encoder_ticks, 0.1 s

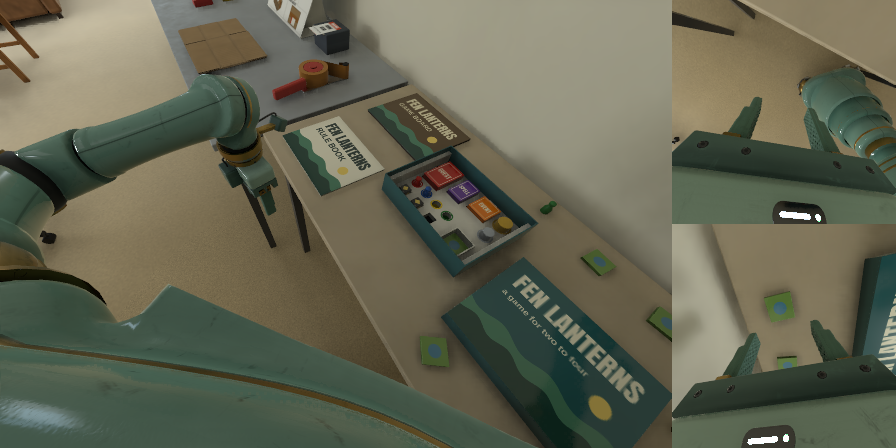R joints 41 35 11 68 146 143 -134, 482 -544 98, 0 0 -100, -82 58 0, 72. L joints 44 59 -44 124 113 -126 66, 383 293 130, 0 0 -100, -50 -87 0, 60. Torso joints 342. Base. Camera 128 25 564, 49 20 -85, 37 -93 0
2520,2449,2169,2821,3710,3677,528,72,2546,2723,1549,3454,3332,615,2801,60,342,0,0,2048

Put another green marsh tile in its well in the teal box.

2522,2448,2165,2820,3707,3678,530,72,2544,2723,1552,3449,3331,617,2794,60,342,-9,-10,2048
